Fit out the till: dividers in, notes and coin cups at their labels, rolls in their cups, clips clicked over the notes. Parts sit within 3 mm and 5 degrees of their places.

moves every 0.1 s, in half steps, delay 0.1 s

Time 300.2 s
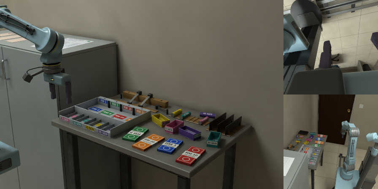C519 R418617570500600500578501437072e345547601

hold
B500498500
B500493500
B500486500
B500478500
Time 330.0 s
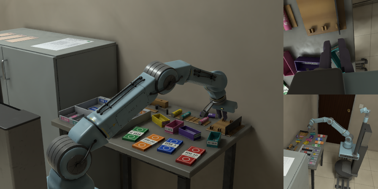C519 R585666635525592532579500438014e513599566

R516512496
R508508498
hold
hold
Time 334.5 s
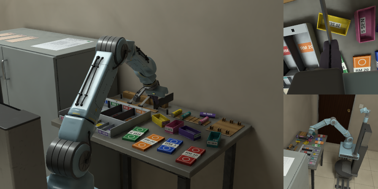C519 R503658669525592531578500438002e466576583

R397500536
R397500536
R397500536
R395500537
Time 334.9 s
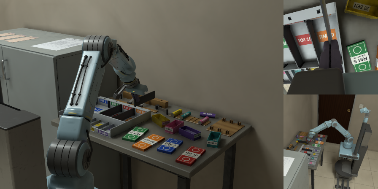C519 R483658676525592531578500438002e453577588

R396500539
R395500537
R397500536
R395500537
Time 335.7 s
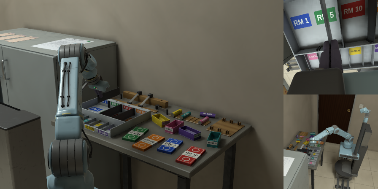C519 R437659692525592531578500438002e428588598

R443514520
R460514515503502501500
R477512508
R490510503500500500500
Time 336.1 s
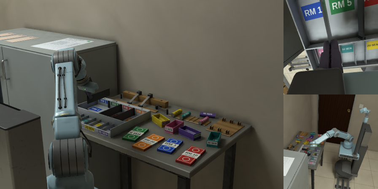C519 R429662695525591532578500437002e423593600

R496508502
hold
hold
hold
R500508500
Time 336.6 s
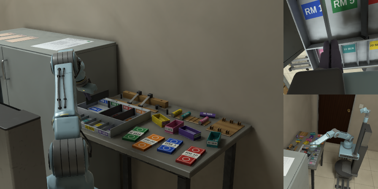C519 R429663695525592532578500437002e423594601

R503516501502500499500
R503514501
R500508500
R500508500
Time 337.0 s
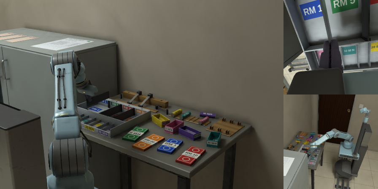C519 R429665695526591532578500437002e422595601

R500512500
R500516500
R500522500
R500530500
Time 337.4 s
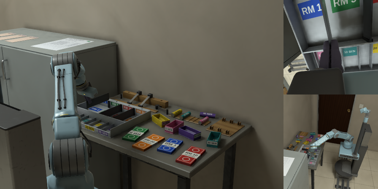C519 R429670695526591532578500437002e422596602

R500536500
R500538500
R500532500
R500524500
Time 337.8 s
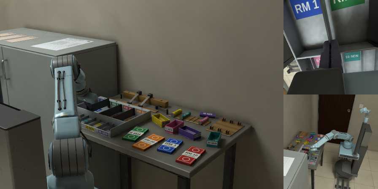C519 R429677695526591532578500437002e422599603

R500516500
hold
hold
R500502500500500500540
R500502500500500500540
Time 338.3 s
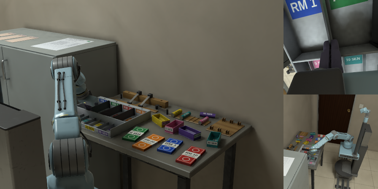C519 R429678695526591532578500437002e422600604

R500502500499500498540
R502500499500500500540
R500500500500500500540
R500500500500500500529
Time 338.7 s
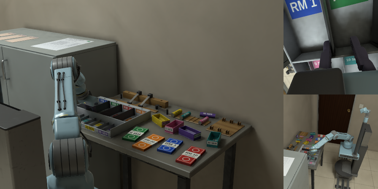C519 R429679695526591532578500437057e421600604

hold
hold
R500498500
R500484500
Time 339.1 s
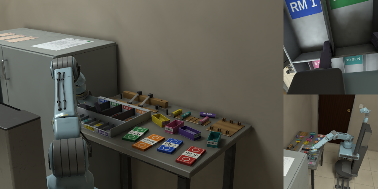C519 R429679695526591532578500437072e421600604

R500468500
R502450499
R505444493
R519444476498500501500
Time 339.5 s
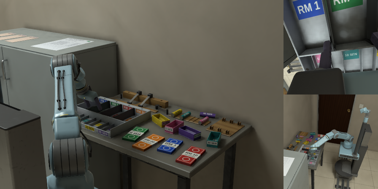C519 R430668694526591532578500437072e422595601

R533450457496500502500e530440468
R549462439496500505500
R559472424494500506500
R564482417491500505500
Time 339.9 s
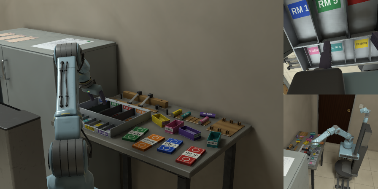C519 R441660680523593529578500437072e430581592

R564490417491500505500
R567496413492500507500
R568498412492500507500
R566500416492500507500
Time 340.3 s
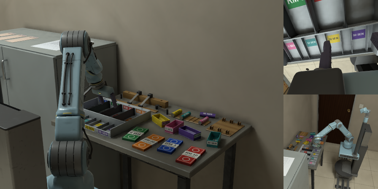C519 R453659663519595524578501437072e439569581

R566502416493500504500
R567500413493502504500
R567500413492502507500
R568502415492500507500
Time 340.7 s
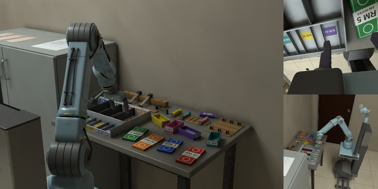C519 R468659645515597519577501437072e448561570

R566502416491500505500
R564504417491500505500
R562508418494500506500
R554510432496500505500
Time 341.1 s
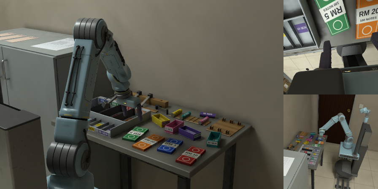C519 R483660624511598514578501437072e456557560

R543512445495500503500
R529514461495500503500
R521516475
R511512487
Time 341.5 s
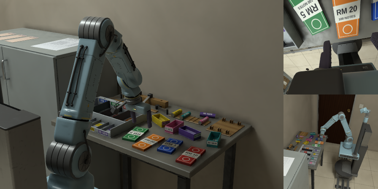C519 R489663617509599512578501437072e460556557

R504508495
R502504499
R500502500
hold
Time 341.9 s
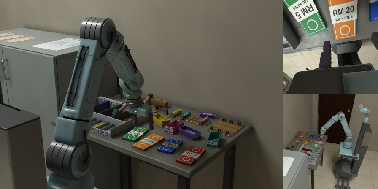C519 R489664616509599512578501437072e461556557

hold
B500501500
B500508500
B500521500
B500535500
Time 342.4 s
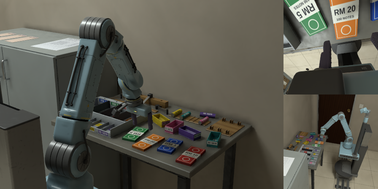C519 R487664619509599512578501437072e458556560

B499546500
B499553500
B500557500
B500556500
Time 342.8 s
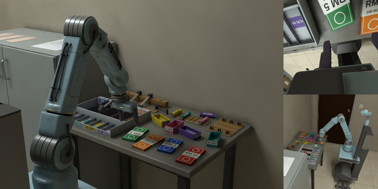C519 R467664635509599512578500437072e440556573

B500550500
B500540500
B500528500
B500513500
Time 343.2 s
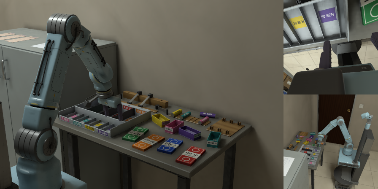C519 R454664645509599512578500437072e426556585

hold
hold
hold
hold
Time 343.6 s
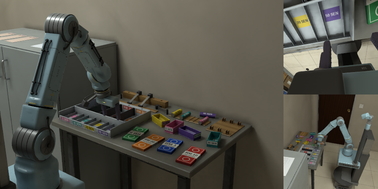C519 R455664645509599512578500437072e426556585

hold
R509494491
R519488476498500501500
R535486456496500502500
R549490439496500505500
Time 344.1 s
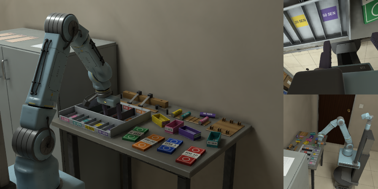C519 R457662641508599511578500437072e427555582

R561496423494500506500
R565500419493500504500
R564504421493500504500
R558512427494502506500
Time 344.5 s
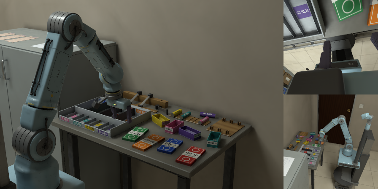C519 R470662625505600507578500437072e432554574

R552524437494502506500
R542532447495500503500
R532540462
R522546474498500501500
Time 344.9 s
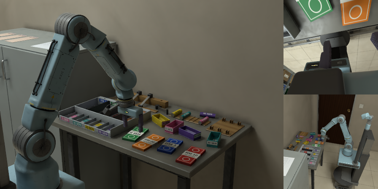C519 R481668611502600503577501437072e440556573

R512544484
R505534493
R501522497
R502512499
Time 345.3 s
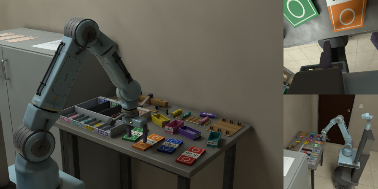C519 R483676609501600503577501437072e445559575

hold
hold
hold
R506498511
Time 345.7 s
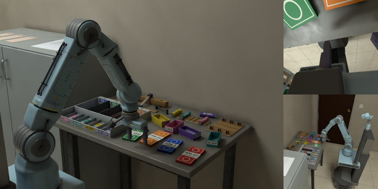C519 R483677609501600503577501437072e446560576

R515496519
R523496529
R527498533498498501500
R524502530
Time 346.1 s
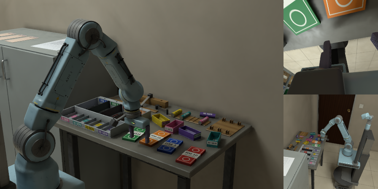C519 R487676614501600502578500437072e448562578

R517504523
R509502513
R506504506
hold
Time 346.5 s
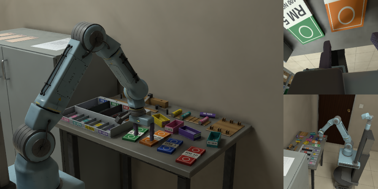C519 R490677618501600502578500437072e450564581

hold
hold
R506506506
R508514511
R509524513
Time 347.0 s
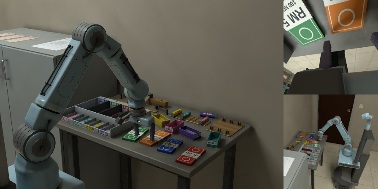C519 R491678619501600502578500437072e451565582

R508530511
R508528507
R504522500
R503512496
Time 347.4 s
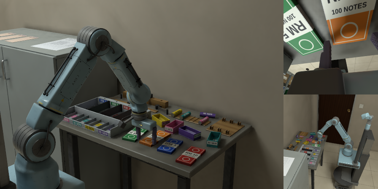C519 R493683621501600502578500437072e454569585

R501506497
hold
hold
R500500500502500499460
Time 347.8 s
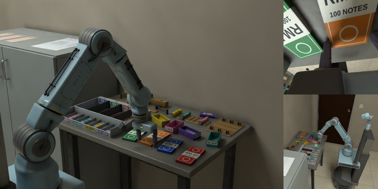C519 R493685620501600502578500437072e455569585

R501500502502500499460
R500500500500500500460
R500500500500500500460
R500500500500500500490
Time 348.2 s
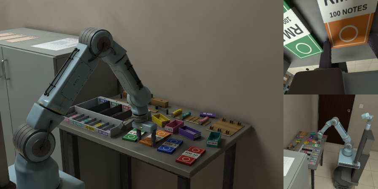C519 R493685620501600502578500437064e455569585

R500500500500500500490
R500498500500500500490
R500486500
R501468502
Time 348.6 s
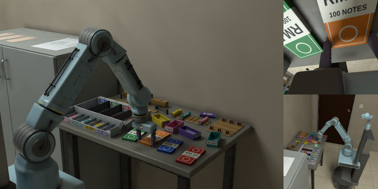C519 R493683620501600502578501437064e454569584

R497448504
R494432510498500501500
R488428520496500502500
R482434530495500503500
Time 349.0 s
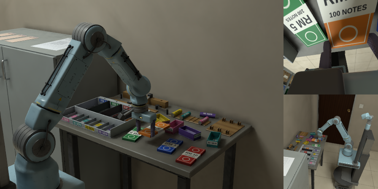C519 R491668623500600501578500437064e448563581

R475444541495500503500
R471454550494500506500
R465466560492500507500
R459478570490500508500
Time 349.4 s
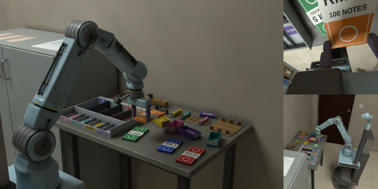C519 R485660633496600496578500437064e443562585

R453488581489500508500
R449494585489500508500
R446500589490500510500
R448502588490500510500
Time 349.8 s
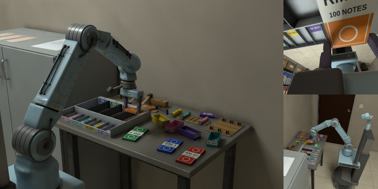C519 R474658651490599487578500437064e441569597

R457506576490500508500
R465508560492500507500
R473510542494500506500
R482512530
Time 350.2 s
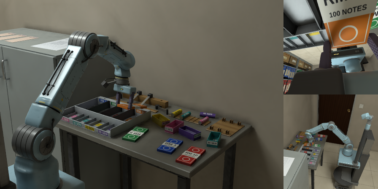C519 R466660665484597481578500437064e441578608

R489508517498500501500
R497506506
hold
hold
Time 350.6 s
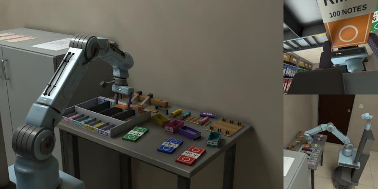C519 R465661668484597480578500437064e441580610

hold
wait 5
R501506502
R501516502
R501528502
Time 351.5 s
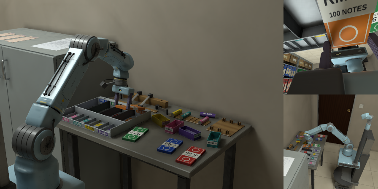C519 R465663668484597480578500437064e441580611

R500538500
R500540500
R500536500
R500528500
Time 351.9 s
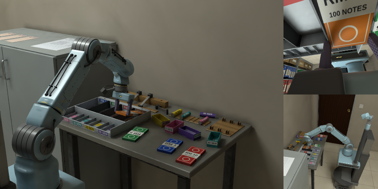C519 R465672668484597480578500437064e442584613

R500518500
hold
R500502500
hold
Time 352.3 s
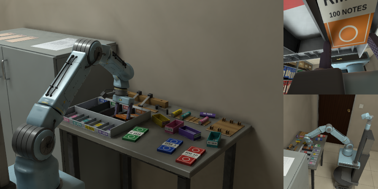C519 R465674668484597480577500437064e443584613

hold
R500500500501500502510
hold
hold
hold
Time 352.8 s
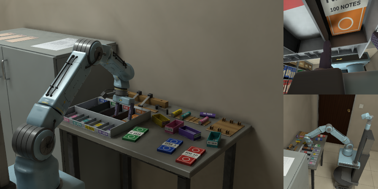C519 R465674668483597480577501437072e443584613

R500498500
R498488501
R497478499
R499478487504498498500
R505484468507496496500
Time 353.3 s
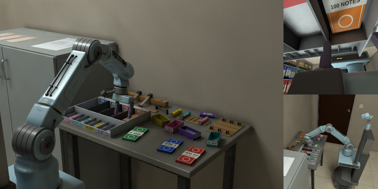C519 R465671667483597481578501437072e442582611

R510490444511492494500
R515494423514488492500
R516498409517486489500
R518500404517486489500
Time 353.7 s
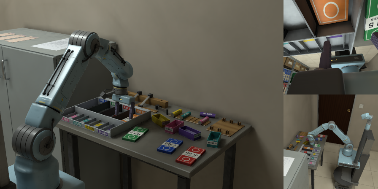C519 R467669654489599489582502443072e441570598

R516504405517486489500
R517508411515486490500
R512516427513488491500
R511522446510492492500
